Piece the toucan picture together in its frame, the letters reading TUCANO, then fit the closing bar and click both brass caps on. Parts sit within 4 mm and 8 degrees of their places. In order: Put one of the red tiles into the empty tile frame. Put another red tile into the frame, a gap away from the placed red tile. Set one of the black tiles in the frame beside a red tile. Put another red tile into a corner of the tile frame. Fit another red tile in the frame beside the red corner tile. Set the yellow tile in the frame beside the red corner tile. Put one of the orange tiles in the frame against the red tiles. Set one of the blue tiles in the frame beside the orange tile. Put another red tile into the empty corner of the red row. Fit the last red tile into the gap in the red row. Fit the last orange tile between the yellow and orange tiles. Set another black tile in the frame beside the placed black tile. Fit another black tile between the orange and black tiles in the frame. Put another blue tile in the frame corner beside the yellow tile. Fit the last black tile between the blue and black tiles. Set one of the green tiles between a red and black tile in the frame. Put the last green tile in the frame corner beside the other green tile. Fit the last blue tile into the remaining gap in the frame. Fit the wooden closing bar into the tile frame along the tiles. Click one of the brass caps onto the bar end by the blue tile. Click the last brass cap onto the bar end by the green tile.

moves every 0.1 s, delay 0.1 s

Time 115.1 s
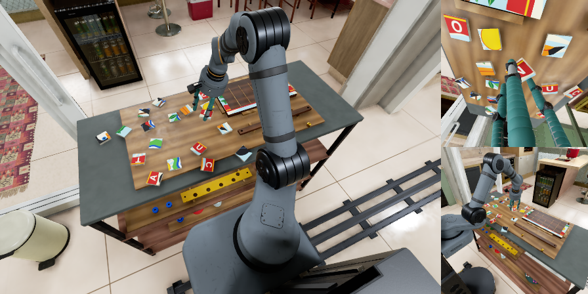C555 R483660408473596511588529463058e521554355

R525500522501539501500
R525500522501540500500
R526500521501540500500
R526500520501539500500
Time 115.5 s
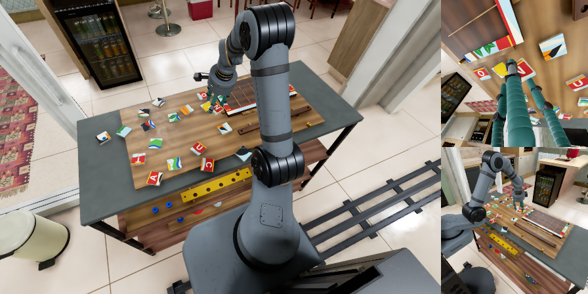C555 R494660418483595526551531420058e520552355

R526499520501539500500
R527499520502540499500
R527500519502540499500
R526500518501540499500
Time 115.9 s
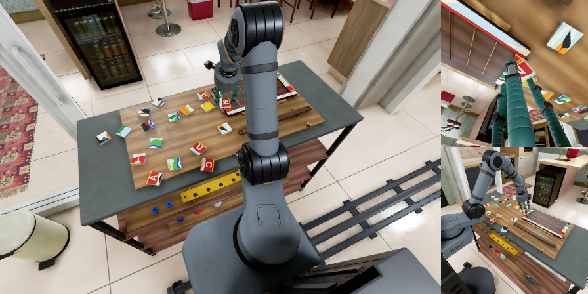C555 R506660427500595532497532405058e514553357

R527499518501540498500e488513515
R527500517501539498500
R527501517502539498500
R525502516502538498500
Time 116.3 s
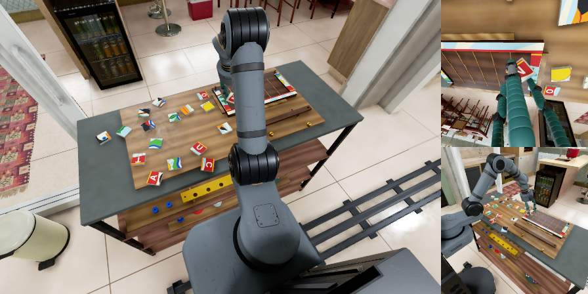C555 R517660434520594527444533424058e510560365

R521503514501534498500
R517504511501528499500
R512503507501519499500
R506502504501510499500
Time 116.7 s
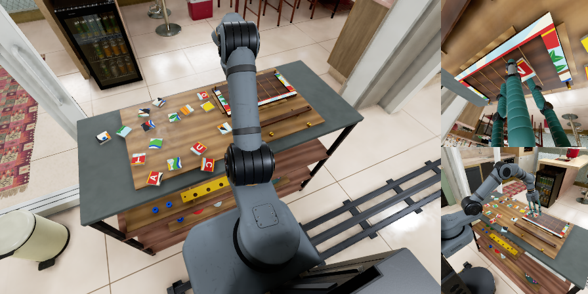C555 R526661439532594515416535459058e509571374

R502501501500504500500
R501500500500501500500
hold
R500500500
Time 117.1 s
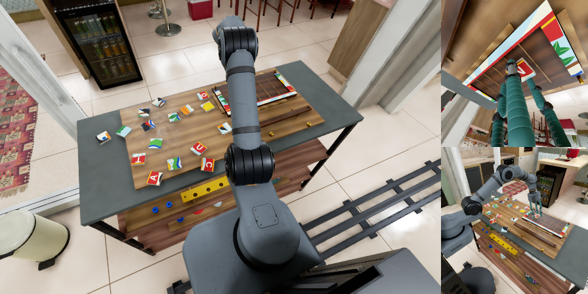C555 R527662440533593514414536464058e509572375

hold
R499501501
R500504502
R501508502
R501513502
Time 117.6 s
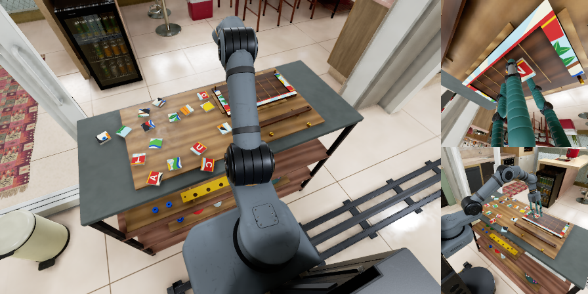C555 R527663441533593514414536464058e509573376

R501515501
R500513501
R499507500
R498503499
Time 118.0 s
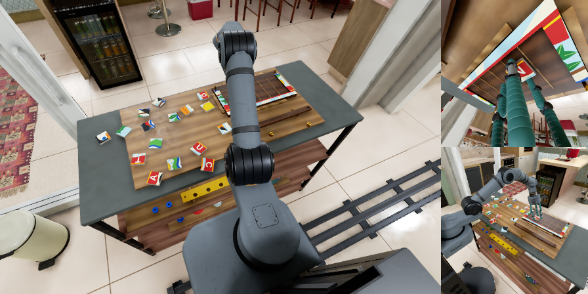C555 R527669441533593514414536464058e509576377

R499502499499500502500
R501503500497500507500
R502504501496500509510
R502502501498500506508
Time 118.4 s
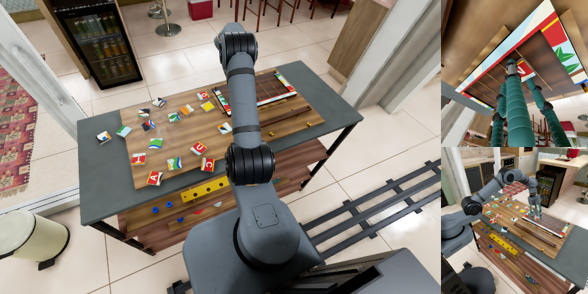C555 R527670441527596511412529463058e513578379

hold
hold
R500499500499500499500
R501498501495500498500
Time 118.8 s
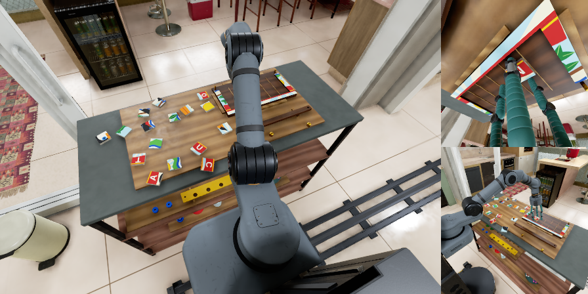C555 R528670441524597509411526463066e514578379

R500497502492500497500
R500497502491500496500
R500497497492500496500
R503499490
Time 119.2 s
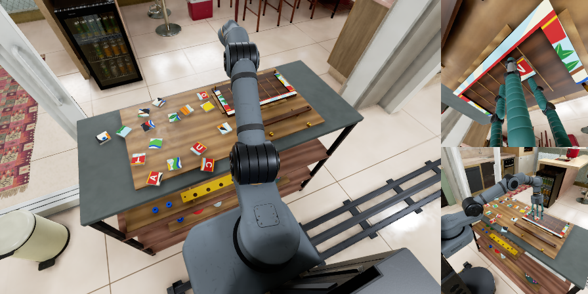C555 R528669441529596498412526460066e513592385

R505499486498500499500
R506499486
R504500490
hold
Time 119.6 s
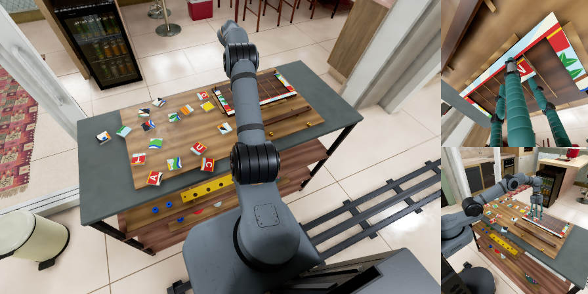C555 R530668436530595496412526459066e513584382

hold
R499497503
R497493506
R497488503500497500500
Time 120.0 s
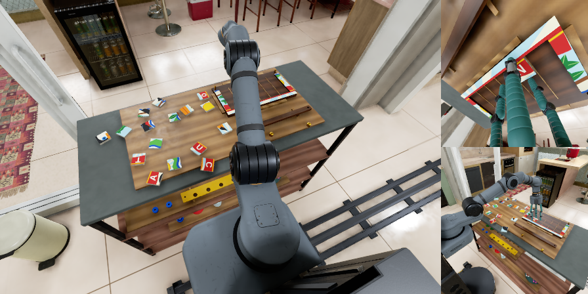C555 R529667437530595495412526459066e513585383

R496485497500492500505
R493485490500484501500
R489488484500476501500
R486493479500468501500
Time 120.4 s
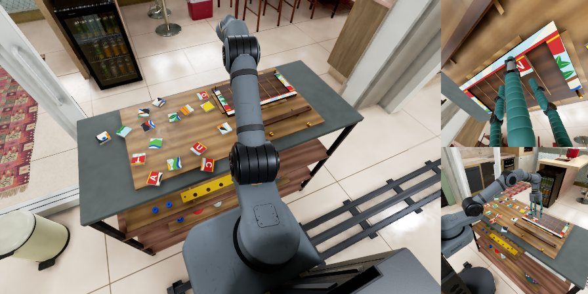C555 R527662434530596501421525444071e512572375

R483498476499463501500
R482500474498461500500
R482501473498461500500e505471470
R482501471498460501500e509475471
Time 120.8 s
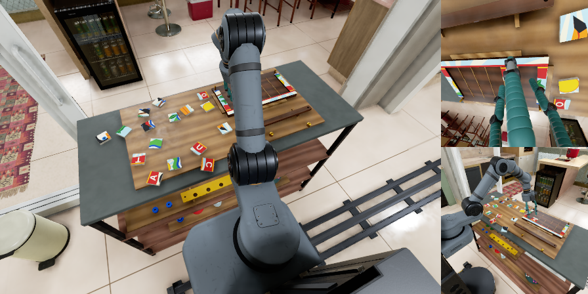C555 R520660424524596516464524410071e511556361

R483501470498460501500e510480472
R482501470498461501500
R482501470498461500500
R482501469498460500500
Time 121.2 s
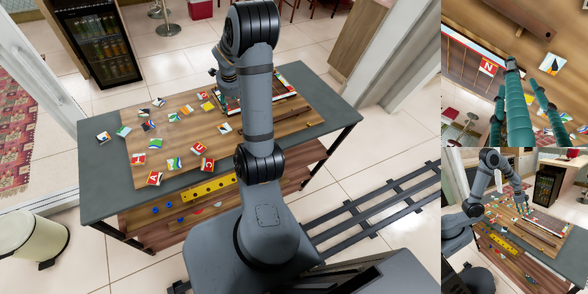C555 R511660411510596526523523405071e515548349

R483501468497460500500
R484502468497460500500
R484502468497460500500
R484501467498460500500
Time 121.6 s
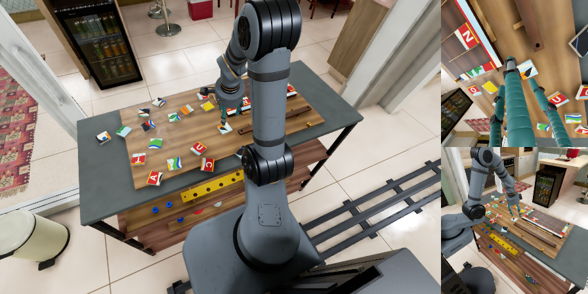C555 R504660397495597525574521436071e522545340

R484501466498460500500
R485501466498460499500
R486501466498460499500
R486501465497460499500
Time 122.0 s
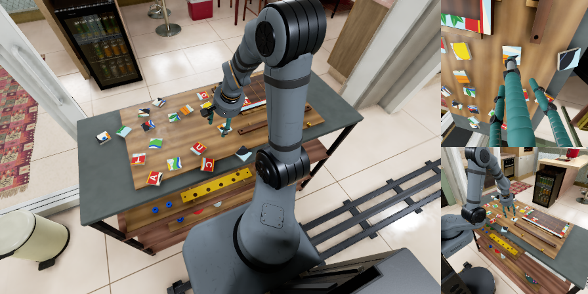C555 R497660383484597518598518490071e528544335

R487500466498460499500
R488500467498460500500
R489501466498460500500
R489501467499460499500
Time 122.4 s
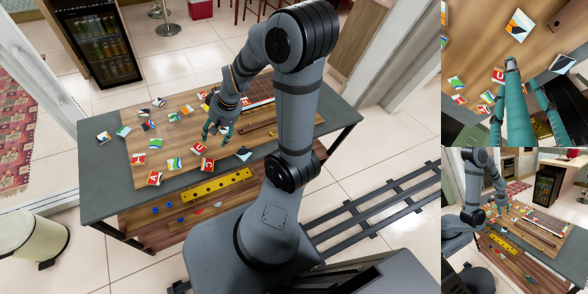C555 R492660368479598504586517548071e530544332

R489501468499459499500
R490502469499460499500
R492504471500462499500
R493505475500466499500
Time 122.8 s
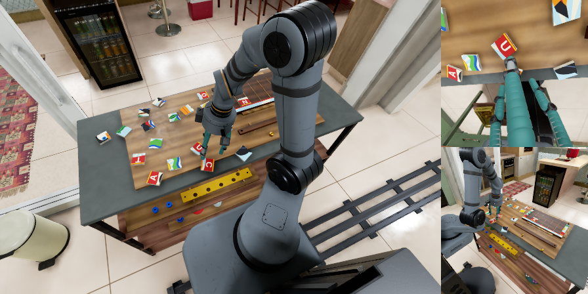C555 R488661354482598492542515589071e527544330

R494504479500472500500
R496503486500481500500
R498503492500489500500
R499502497499495500500
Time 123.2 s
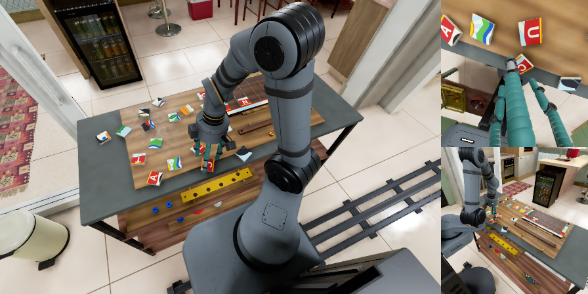C555 R486663346486598487507514599071e523545330

R500500499
hold
hold
R502505501501501500500
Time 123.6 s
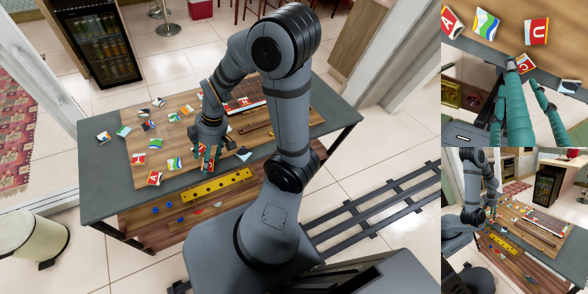C555 R486663345487598485504515599071e523545330

R503510502
R502516501500501500500
R501521501
R500518501
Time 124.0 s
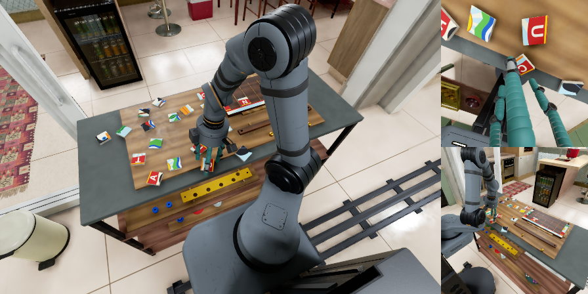C555 R486669346487598486505515599071e520547334

R501512500
R501506500
hold
hold
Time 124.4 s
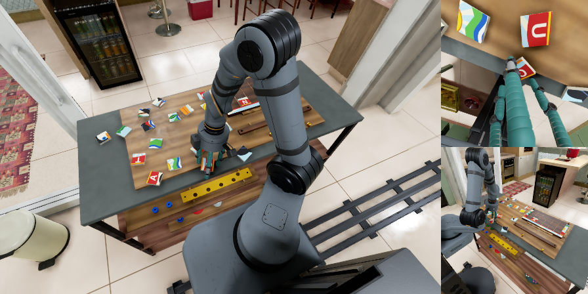C555 R487673346487598486505515599071e518549336

R499500500500501500485
hold
hold
hold
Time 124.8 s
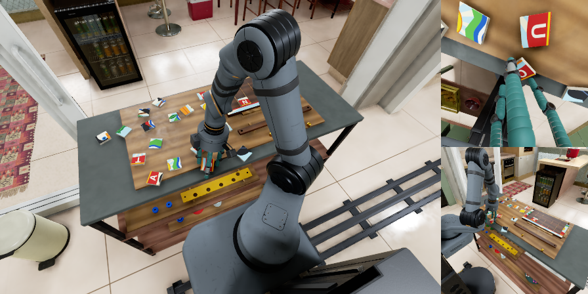C555 R487673346486598486506515599060e518549336

hold
hold
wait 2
R500496500500500500492
R500492501
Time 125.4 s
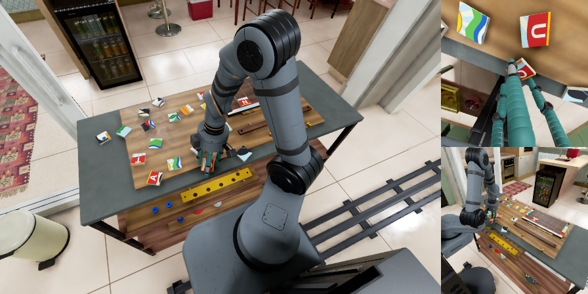C555 R487673346486598486506515599059e519549336

R501485508499503499500
R502479517498506499500
R503478531496511499500
R503480543494517499500
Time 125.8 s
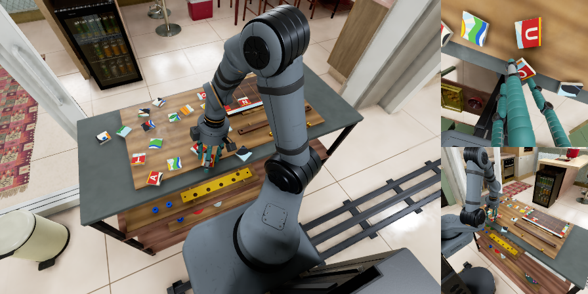C555 R487665351486598485513517598059e522547336

R504486553493521500500
R506493560493522500500
R507497563493523501500
R507499564493524501500
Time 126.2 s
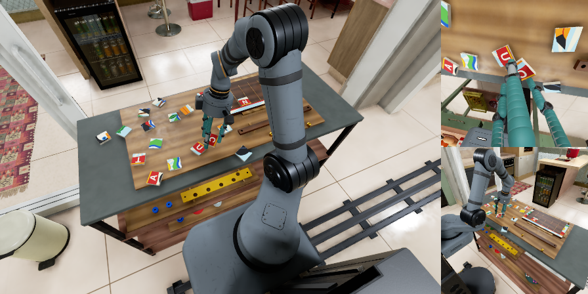C555 R489660375481596478542528586058e524553352

R507500563494524502500
R506500563494524503500
R507500563495524504500
R508500561495523505500
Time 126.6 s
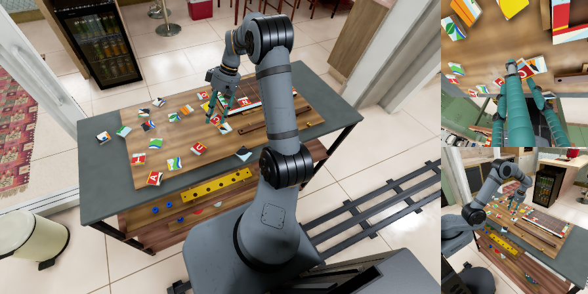C555 R492659403470592476568539562058e527568371

R507500554496521505500
R505500545497518504500
R503500532499512503500
R501501519500507502500
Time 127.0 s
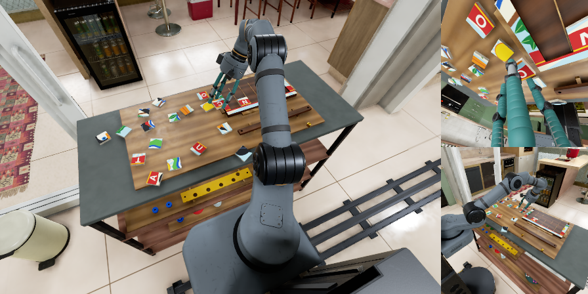C555 R495659424458588480580547537058e530584382

R500500508
hold
hold
hold
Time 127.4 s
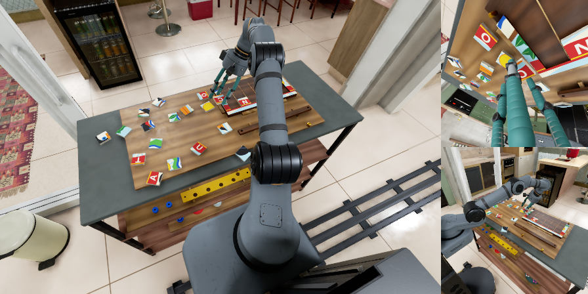C555 R495659428456588482581548534058e531586383

B500498500
B500491500
B500478500
R502500501 B500464500
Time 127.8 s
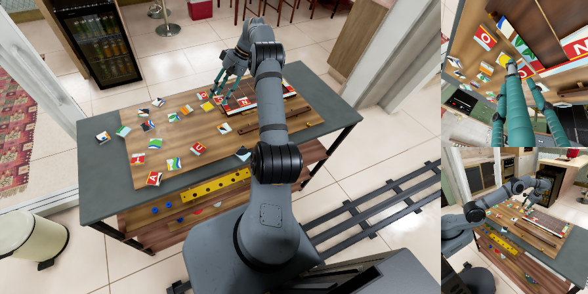C555 R496659428456588482581547534058e533585384

B500453500
B499445500
B499441500
B500440500
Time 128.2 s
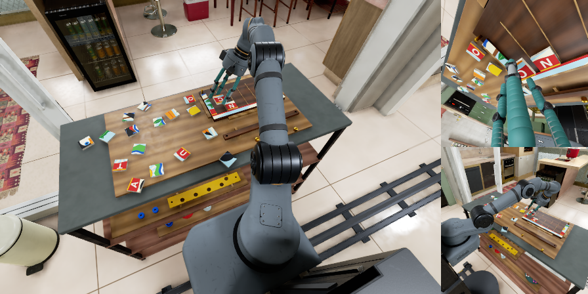C555 R496660428456588482581548534058e534586384

B500442500
B500447500
B500455500
B500467500
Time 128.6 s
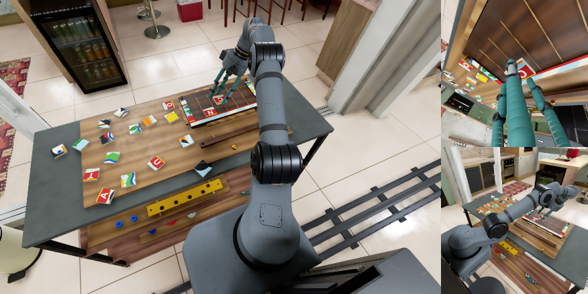C555 R495660428456588482581548534058e532586383

B500480500
hold
hold
hold
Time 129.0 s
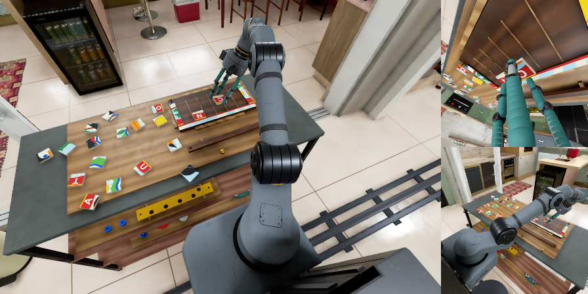C555 R495660428456588482581548534058e530586383

hold
hold
hold
hold
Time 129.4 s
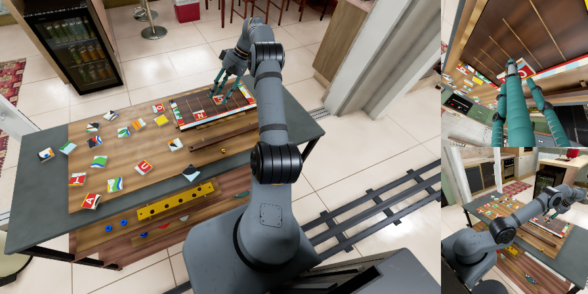C555 R495660428456588482581548534058e530586383

hold
R500504499499501500500
R499509499
R499514500499501500500
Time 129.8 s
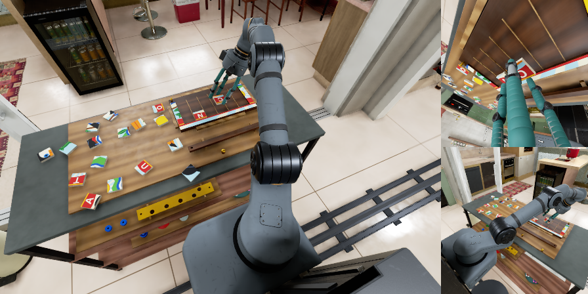C555 R495661427456588481581548533058e530586383

R499517500
R500515500
R501511500
R502505501
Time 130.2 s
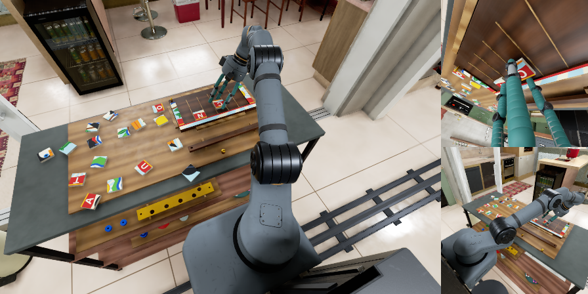C555 R495667427456588481581548532058e530589384

R502502501501500499500
R500502500503500495500
R499503499504500491510
R498502499503500493508
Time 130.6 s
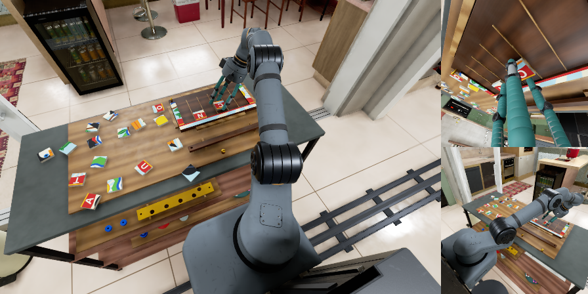C555 R495669427460590484584543533058e528585382

hold
hold
hold
hold
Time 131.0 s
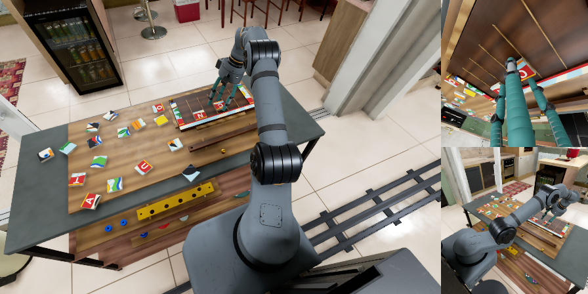C555 R495669427464592485586539534066e527584382

hold
hold
R500496500
R500491499
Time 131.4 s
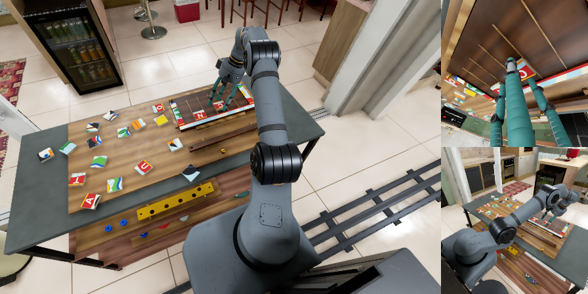C555 R495669427464592485586539534066e527583382

R499486495500499500500
R497483489500498500505
R493484478502497500500
R489487467503495500500
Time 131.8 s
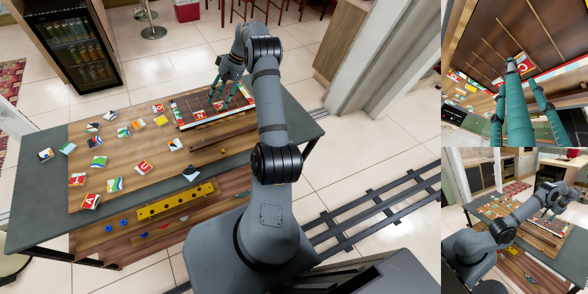C555 R494663424464592485585539536068e527575377

R486491457503493500500
R485496451504493500500
R485500447504492500500
R485501446503492500500
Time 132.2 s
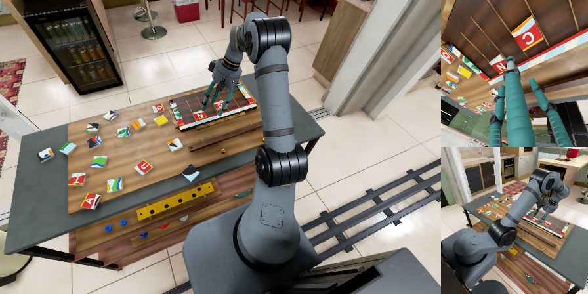C555 R488660405466593489581536546071e525558361

R484501447503492500500
R484500447503492500500
R485500447503492500500
R485501447503492501500
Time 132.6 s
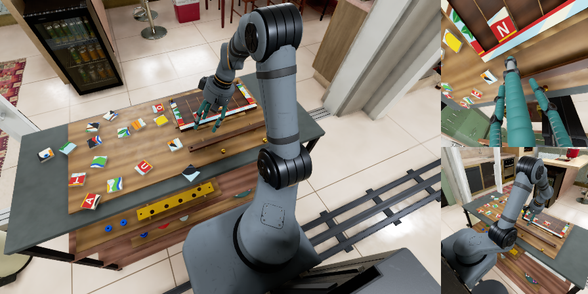C555 R481660381467594491575532558071e523549346

R484501447503492501500
R484501447503492501500
R485502448503492502500e503494473
R486503451503492502500e506498476
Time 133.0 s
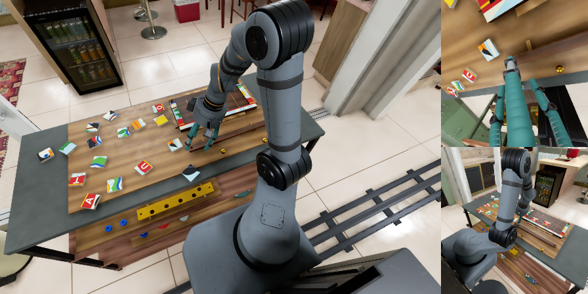C555 R474660358466594494567529569071e523544332

R489504456502493502500e504501481
R489505463502494502500e503503484
R492504475501496501500
R496502485500498501500
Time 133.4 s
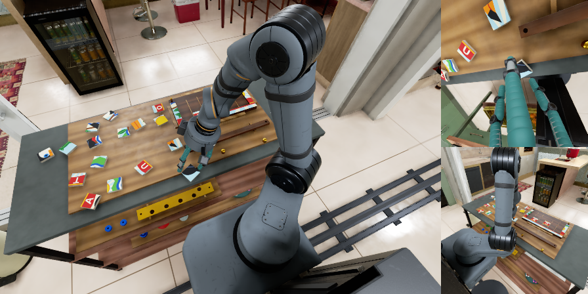C555 R469662340465594496559526576071e524544325

R497501494
hold
hold
hold
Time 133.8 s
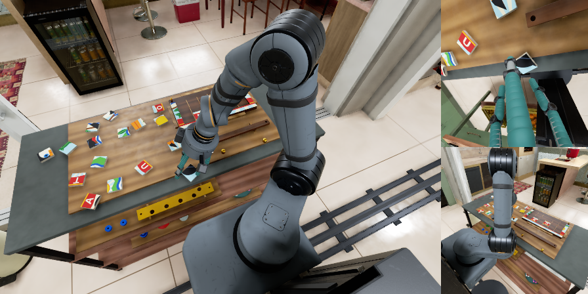C555 R469663338464593495558526577071e524545324

hold
hold
R499499500
hold
R499500500
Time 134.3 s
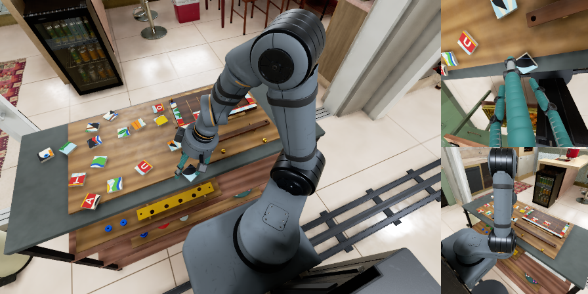C555 R468662338464593495558527577071e524544324

hold
hold
R501505501499499500500
R502511501497499499500
R502518501
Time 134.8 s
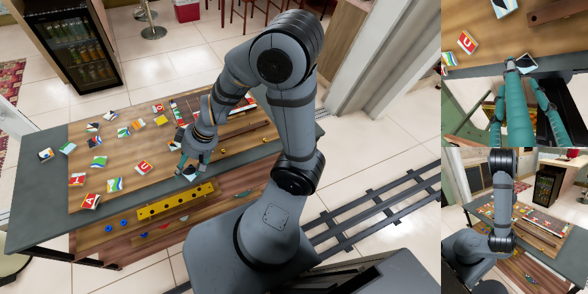C555 R469664338465593493558527577071e522546326

R501523501
R501520500
R501513500
R500506500
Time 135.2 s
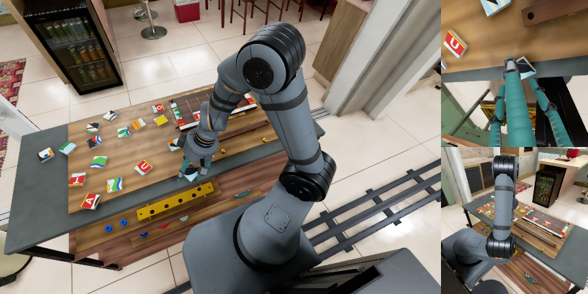C555 R469673338465593492558528576071e519552328

R500502500
hold
R500500500500500500485
hold
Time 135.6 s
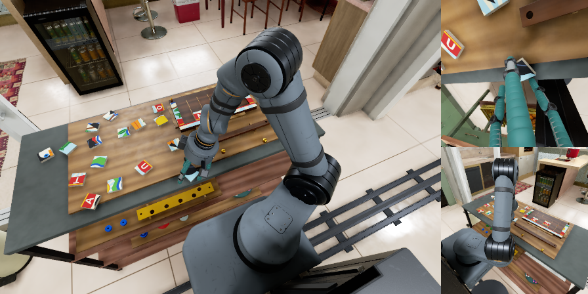C555 R469674338465593492558528577071e519553328

hold
hold
hold
hold
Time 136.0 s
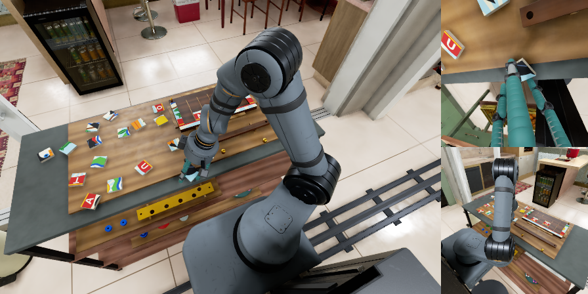C555 R469674338465593492558528577059e519553328

hold
hold
R500496500500500500492
R500491502499501500500
R500485508
